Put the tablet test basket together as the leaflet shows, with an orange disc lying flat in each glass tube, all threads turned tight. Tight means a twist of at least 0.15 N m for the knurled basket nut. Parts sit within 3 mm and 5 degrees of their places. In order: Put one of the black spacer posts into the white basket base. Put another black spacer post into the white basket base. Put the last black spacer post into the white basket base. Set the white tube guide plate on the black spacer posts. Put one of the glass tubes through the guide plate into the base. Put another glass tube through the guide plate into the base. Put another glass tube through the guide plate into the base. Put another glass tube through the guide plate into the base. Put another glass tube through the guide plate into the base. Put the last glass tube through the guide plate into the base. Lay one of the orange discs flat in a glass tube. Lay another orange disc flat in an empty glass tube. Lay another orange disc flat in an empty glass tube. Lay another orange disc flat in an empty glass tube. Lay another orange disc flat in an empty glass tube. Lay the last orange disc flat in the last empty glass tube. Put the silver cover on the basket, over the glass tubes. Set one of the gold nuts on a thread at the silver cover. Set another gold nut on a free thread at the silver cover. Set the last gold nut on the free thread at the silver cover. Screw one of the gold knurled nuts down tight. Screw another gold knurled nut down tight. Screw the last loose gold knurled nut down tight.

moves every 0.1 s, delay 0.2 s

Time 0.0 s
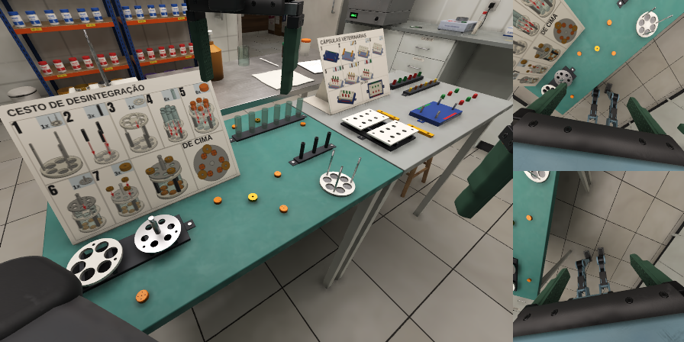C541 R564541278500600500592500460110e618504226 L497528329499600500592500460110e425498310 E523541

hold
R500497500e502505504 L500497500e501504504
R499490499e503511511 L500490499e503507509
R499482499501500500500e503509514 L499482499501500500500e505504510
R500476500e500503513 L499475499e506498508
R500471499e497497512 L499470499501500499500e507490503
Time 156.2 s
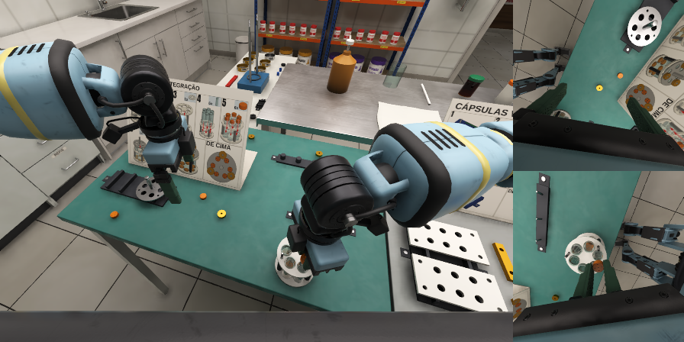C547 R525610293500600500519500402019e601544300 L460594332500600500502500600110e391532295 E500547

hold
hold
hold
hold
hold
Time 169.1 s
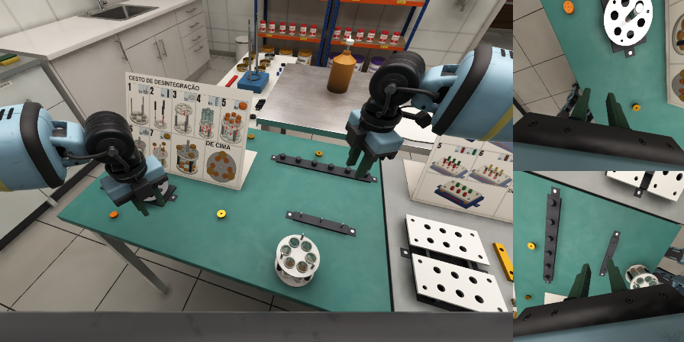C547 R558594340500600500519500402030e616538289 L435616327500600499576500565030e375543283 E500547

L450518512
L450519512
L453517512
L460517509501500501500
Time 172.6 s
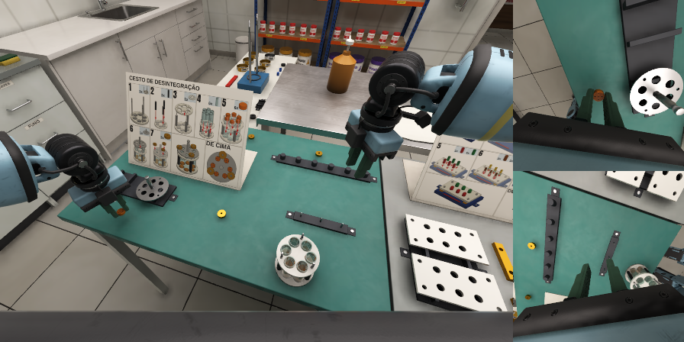C547 R558595340500600500519500402030e616538289 L409632335499600500570500572019e368550273 E500547

L550490488500488500500
L551491487500487500500
L552492488500487499500
L551492489499488499500e524498524
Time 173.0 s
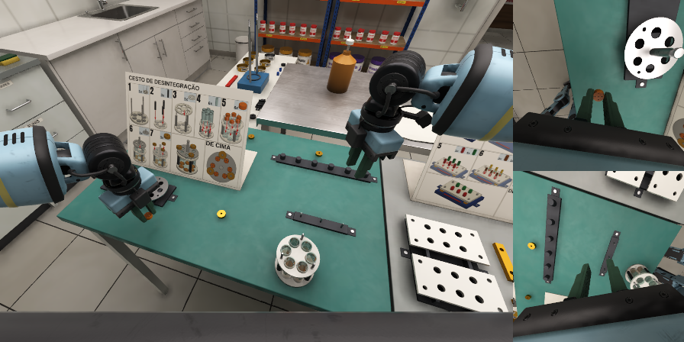C547 R558594340500600500519500402030e616538289 L431628329499600500555500583019e373549280 E500547

L551491488499488500500e528497525
L551491488500487500500e530498524
L551492488500487499500
L551492488500488499500
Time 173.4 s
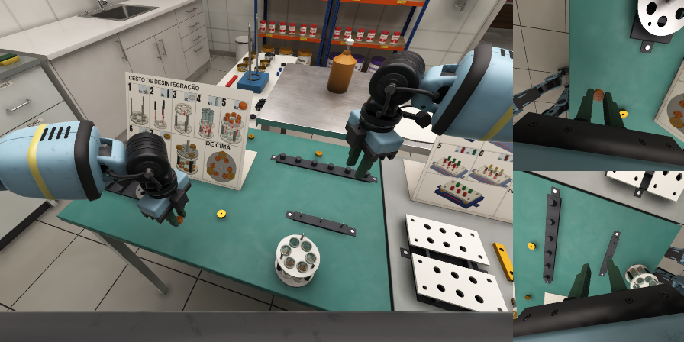C547 R558594340500600500519500402030e616538289 L454624324499600500538500592019e384549291 E500547

L551491488500488500500
L551491488500488500500
L551491488500488499500
L551491488500487499500e545497516
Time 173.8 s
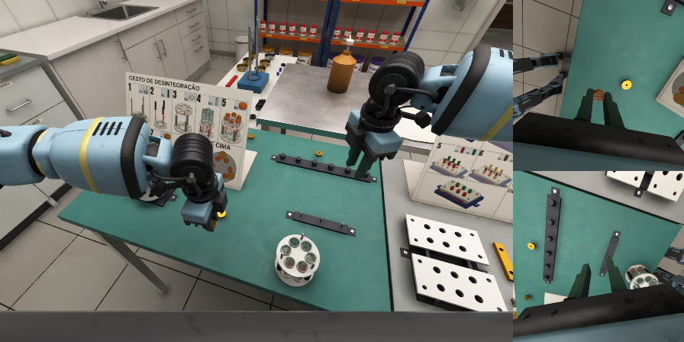C547 R558595340501600500519500402030e616538289 L476621318500600500520500598019e400549301 E500547

L550492488499487500500
L551492489500488500500
L551491488500488499500
L547492489500489499500
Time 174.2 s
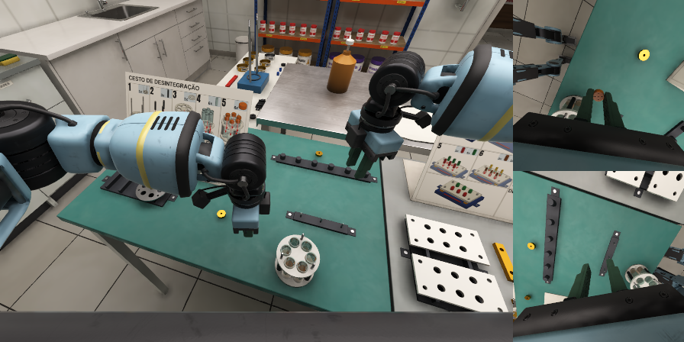C547 R558594339501600500519500402030e616538289 L499617312500600500501500600019e420548308 E500547

L540493491500490500500
L530495493500493500500
L517497496500496500500
L508499498
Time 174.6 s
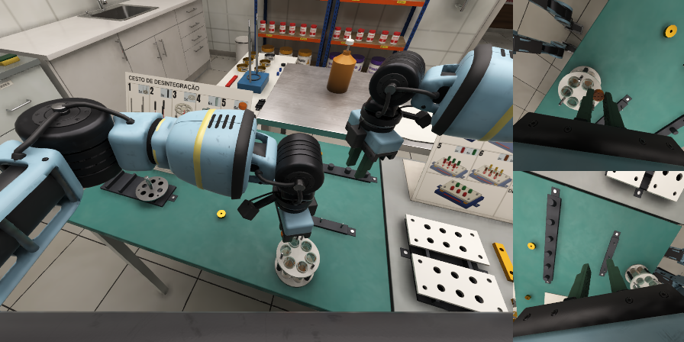C547 R558594340500600500519500402030e616538289 L518613308500600500485500599019e439548309 E500547

L504499499500499499500
L503499500
hold
hold
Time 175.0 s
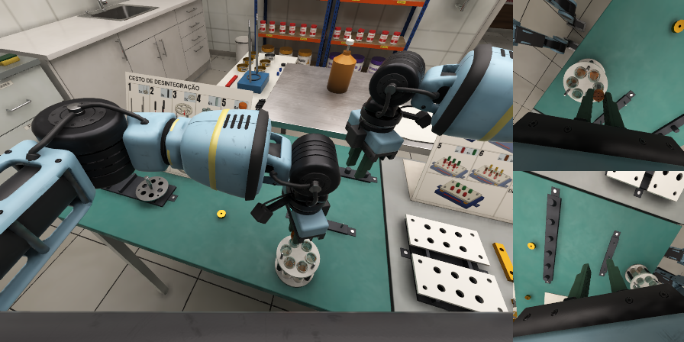C547 R558594340500600500519500402030e616538289 L522613307500600500482500598019e444548309 E500547

hold
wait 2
L500508500
L500516500
L500515500
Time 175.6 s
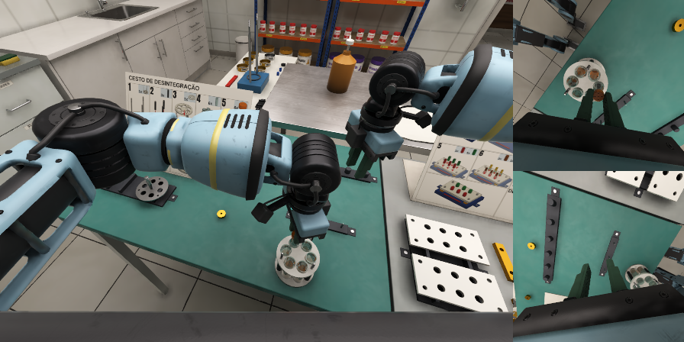C547 R558594340500600500519500402030e616538289 L522613307501600500482500598019e445548309 E500547

L500509500
L500507499
L500506499
L500504499
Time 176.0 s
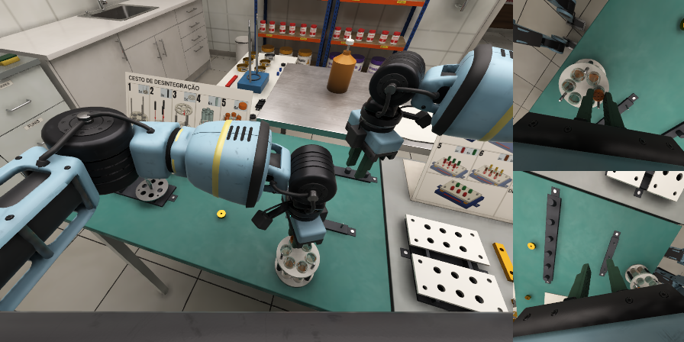C547 R558594339500600500519500402030e616538289 L522619307500600500482500598019e445551309 E500547

L500502500
L500501500
hold
hold
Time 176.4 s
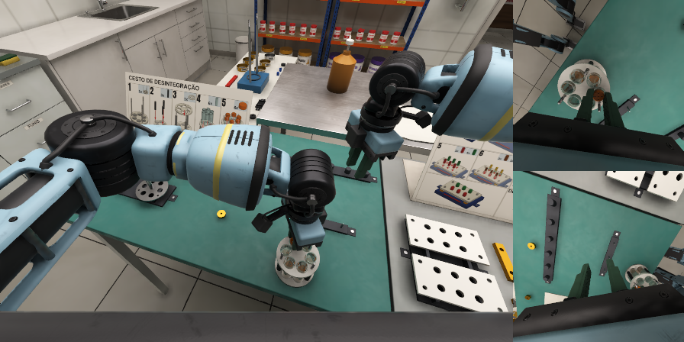C547 R558594340500600500519500402030e616538289 L522620307501600500482500598019e445552309 E500547

L500500500500499501511
hold
L500500500500500500500
hold
L500494500
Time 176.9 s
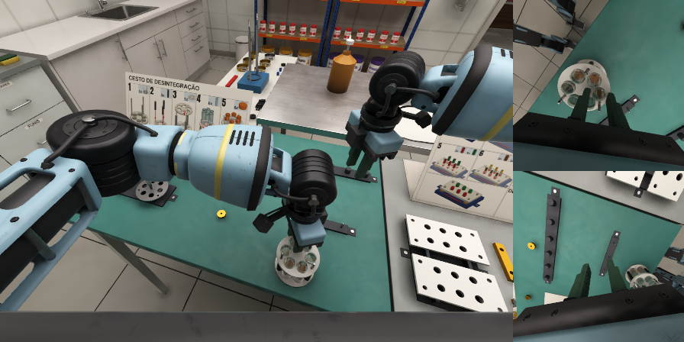C547 R558594340500600500519500402030e616538289 L522620307500600500481500598030e446552309 E500547

L500483500
L493477502500502500500
L482481506500506500500
L469490511500510500500
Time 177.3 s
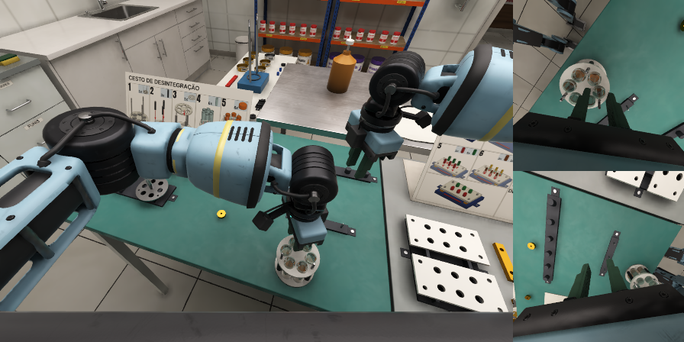C547 R558594339500600500519500402030e616538289 L522617307500600500481500598030e445551309 E500547

L457497517500513500500
L450502519500515500500
L449504520500516500500
L449504521500516500500e454496491
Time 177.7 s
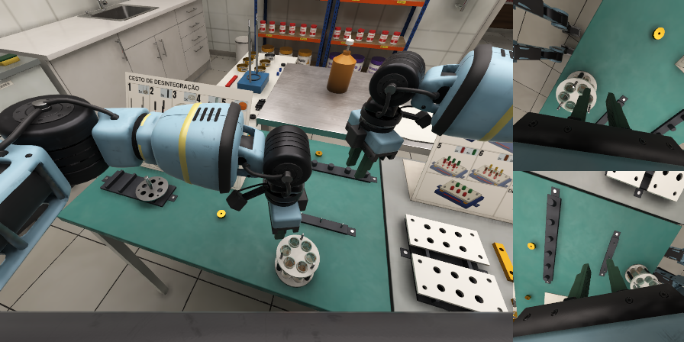C547 R558594340500600500519500402030e616538289 L510612312500600500495500600030e432547309 E500547

L450504521500516501500
L450503522500516501500
L450503523500516500500
L451504523500516500500
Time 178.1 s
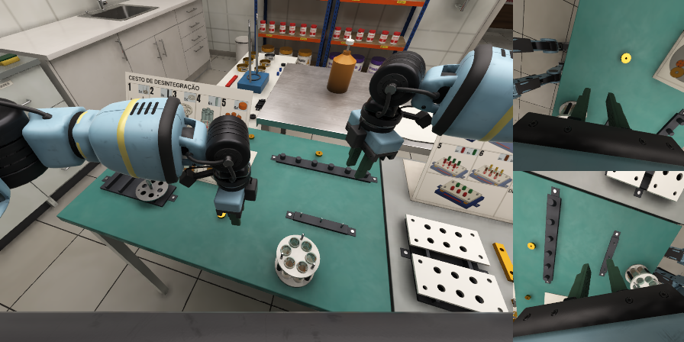C547 R558594339500600500519500402030e616538289 L487613321500600500519500598030e411546306 E500547

L452504524501516501500
L451504525501516501500
L451503525500516500500
L452503526500516500500e480498486
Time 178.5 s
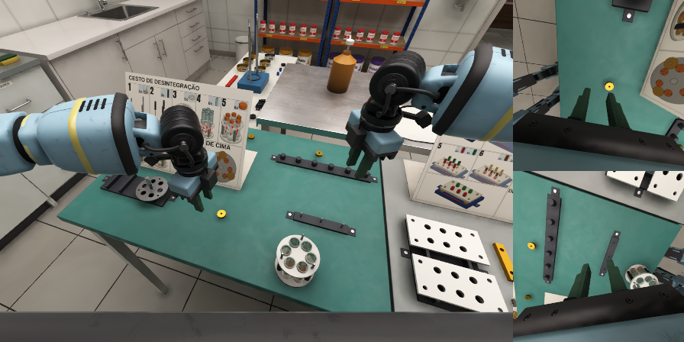C547 R558594339500600500519500402030e616538289 L466615331500600500543500590030e396547299 E500547

L453503527500516501500e485497489
L453503527500516501500
L453504527500516500500
L456503527501515500500
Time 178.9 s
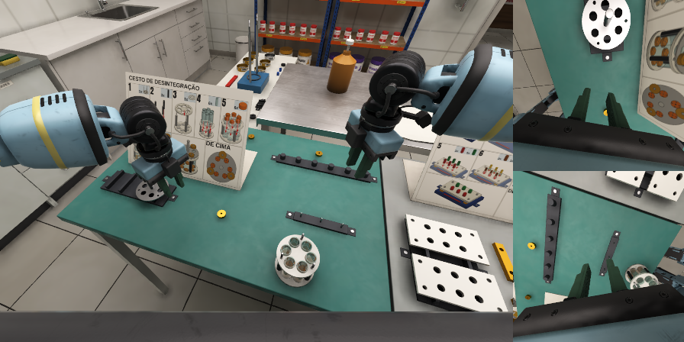C547 R558594340500600500519500402030e616538289 L444616343500600500563500577030e387546293 E500547

L463503523501512501500
L474503516501509501500
L486501509500506500500
L493500505500503500500
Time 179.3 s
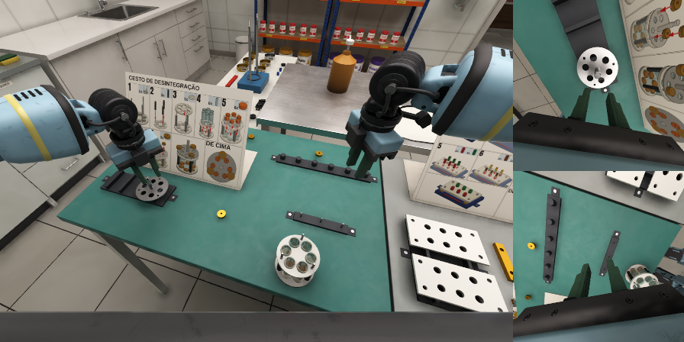C547 R558594339500600500519500402030e616538289 L425618354500600500578500562030e384548290 E500547

L496500503
L497501502
L499500501
L500500500500501500500
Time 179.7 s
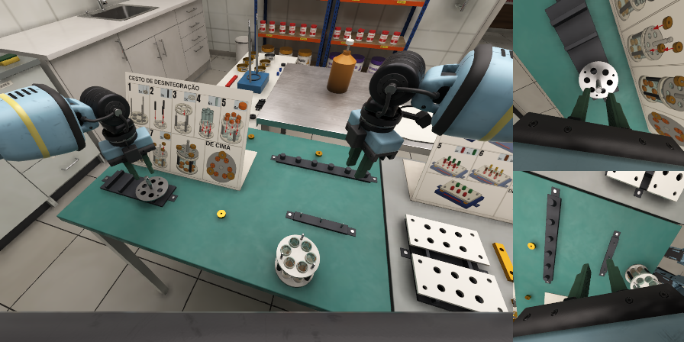C547 R558594339500600500519500402030e616538289 L421618357500600500582500557030e383548290 E500547

hold
hold
hold
L500509500
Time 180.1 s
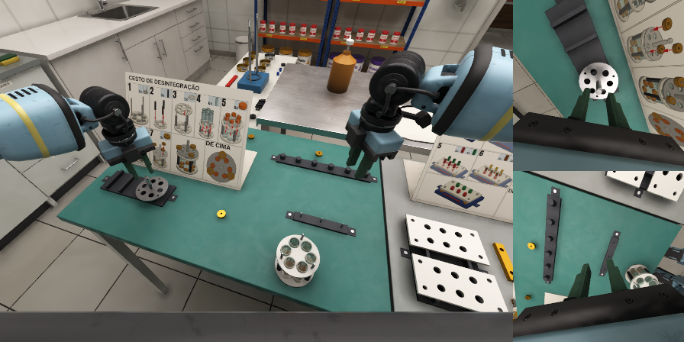C547 R558594339500600500519500402030e616538289 L420618357500600500582500557030e383548290 E500547

L501519500
L501523500
L500522500
L500515500
